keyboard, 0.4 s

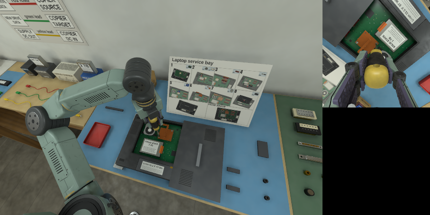R -88 498 265, 0 100 0, -89 1 -46, 31. Base. Camera 1562, -10 83 55, 99 12 0

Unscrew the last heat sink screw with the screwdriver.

> a2 e50 x31
